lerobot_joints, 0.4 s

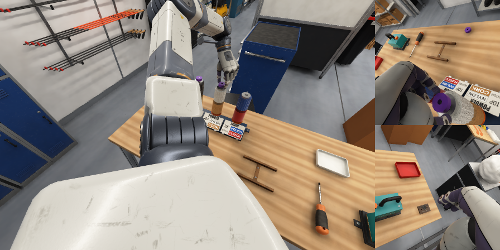R joints 99 32 -66 91 -113 98 -127, 610 -134 456, 0 0 -100, 100 0 0, 96, tips 15 -12 123, 21 106 124, 4 106 125, -13 107 122, -28 104 102. L joints -15 112 -27 62 -16 87 54, 344 641 240, 0 0 -100, -20 98 0, 22, tips 15 -21 124, 15 -73 125, 6 -44 74, -10 -40 66, -21 -39 60. Torso joints 820. Base. Head 79 49. Camera 65 77 648, 13 64 -76, 98 -20 0
{"right_j1.pos": 99.2, "right_j2.pos": 32.3, "right_j3.pos": -66.2, "right_j4.pos": 91.4, "right_j5.pos": -113.2, "right_j6.pos": 98.0, "right_j7.pos": -127.3, "right_grip.pos": 100, "right_thumb_x.pos": 14.9, "right_thumb_y.pos": -12.0, "right_thumb_z.pos": 123.1, "right_index_x.pos": 21.1, "right_index_y.pos": 105.6, "right_index_z.pos": 124.2, "right_middle_x.pos": 3.9, "right_middle_y.pos": 106.3, "right_middle_z.pos": 125.3, "right_ring_x.pos": -12.5, "right_ring_y.pos": 106.7, "right_ring_z.pos": 121.6, "right_little_x.pos": -28.1, "right_little_y.pos": 104.4, "right_little_z.pos": 102.2, "left_j1.pos": -14.7, "left_j2.pos": 112.0, "left_j3.pos": -27.2, "left_j4.pos": 62.4, "left_j5.pos": -16.1, "left_j6.pos": 86.7, "left_j7.pos": 54.4, "left_grip.pos": 23, "left_thumb_x.pos": 15.0, "left_thumb_y.pos": -21.0, "left_thumb_z.pos": 124.4, "left_index_x.pos": 15.0, "left_index_y.pos": -72.5, "left_index_z.pos": 125.1, "left_middle_x.pos": 6.1, "left_middle_y.pos": -43.9, "left_middle_z.pos": 74.2, "left_ring_x.pos": -9.9, "left_ring_y.pos": -40.0, "left_ring_z.pos": 66.0, "left_little_x.pos": -21.4, "left_little_y.pos": -38.8, "left_little_z.pos": 59.6, "t1.pos": 820.2, "forward.pos": 0.0, "left.pos": 0.0, "turn_left.pos": 0.0, "pan.pos": 78.7, "tilt.pos": 49.4}

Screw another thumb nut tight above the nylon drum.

{"right_j1.pos": 99.3, "right_j2.pos": 32.2, "right_j3.pos": -66.2, "right_j4.pos": 91.3, "right_j5.pos": -113.2, "right_j6.pos": 98.0, "right_j7.pos": -127.4, "right_grip.pos": 100, "right_thumb_x.pos": 14.9, "right_thumb_y.pos": -12.0, "right_thumb_z.pos": 123.1, "right_index_x.pos": 21.1, "right_index_y.pos": 105.6, "right_index_z.pos": 124.2, "right_middle_x.pos": 3.9, "right_middle_y.pos": 106.3, "right_middle_z.pos": 125.3, "right_ring_x.pos": -12.6, "right_ring_y.pos": 106.7, "right_ring_z.pos": 121.6, "right_little_x.pos": -28.2, "right_little_y.pos": 104.3, "right_little_z.pos": 102.2, "left_j1.pos": 4.8, "left_j2.pos": 123.5, "left_j3.pos": -56.0, "left_j4.pos": 85.2, "left_j5.pos": 5.9, "left_j6.pos": 49.6, "left_j7.pos": 80.9, "left_grip.pos": 23, "left_thumb_x.pos": 14.8, "left_thumb_y.pos": -20.8, "left_thumb_z.pos": 124.4, "left_index_x.pos": 14.9, "left_index_y.pos": -71.7, "left_index_z.pos": 125.1, "left_middle_x.pos": 6.0, "left_middle_y.pos": -44.2, "left_middle_z.pos": 74.2, "left_ring_x.pos": -9.9, "left_ring_y.pos": -40.1, "left_ring_z.pos": 65.7, "left_little_x.pos": -21.2, "left_little_y.pos": -38.7, "left_little_z.pos": 59.7, "t1.pos": 819.5, "forward.pos": 0.0, "left.pos": 0.0, "turn_left.pos": 0.0, "pan.pos": 78.6, "tilt.pos": 49.4}
